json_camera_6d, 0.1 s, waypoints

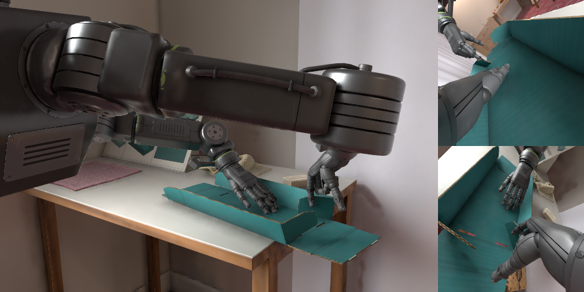R 221 121 822, 10 99 1, -42 3 91, 57, tips 13 -11 103, 13 81 106, 5 37 62, -8 34 55, -18 33 50. L 62 161 974, 11 97 23, -71 -9 70, 24, tips 46 -87 62, 22 -120 82, 4 -129 86, -15 -121 82, -33 -103 72. Base. Camera 1082, -1 -98 -20
{"right": {"position": [0.221, 0.121, 0.822], "rotation": [-0.903, 0.100, -0.418, -0.417, 0.031, 0.909], "gripper": 0.057, "thumb": [0.013, -0.011, 0.103], "index": [0.013, 0.081, 0.106], "middle": [0.005, 0.037, 0.062], "ring": [-0.008, 0.034, 0.055], "little": [-0.018, 0.033, 0.050]}, "left": {"position": [0.062, 0.161, 0.974], "rotation": [-0.697, 0.240, -0.676, -0.709, -0.088, 0.700], "gripper": 0.024, "thumb": [0.046, -0.087, 0.062], "index": [0.022, -0.120, 0.082], "middle": [0.004, -0.129, 0.086], "ring": [-0.015, -0.121, 0.082], "little": [-0.033, -0.103, 0.072]}, "base": [0.000, 0.000, 0.000]}

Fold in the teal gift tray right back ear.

{"right": {"position": [0.224, 0.122, 0.804], "rotation": [-0.903, 0.099, -0.418, -0.417, 0.031, 0.909], "gripper": 0.058, "thumb": [0.013, -0.010, 0.103], "index": [0.013, 0.082, 0.105], "middle": [0.005, 0.037, 0.061], "ring": [-0.008, 0.034, 0.055], "little": [-0.018, 0.034, 0.050]}, "left": {"position": [0.059, 0.154, 0.974], "rotation": [-0.705, 0.230, -0.671, -0.706, -0.133, 0.696], "gripper": 0.008, "thumb": [0.046, -0.087, 0.062], "index": [0.023, -0.120, 0.082], "middle": [0.009, -0.106, 0.103], "ring": [-0.015, -0.121, 0.082], "little": [-0.033, -0.103, 0.071]}, "base": [0.000, 0.000, 0.000]}
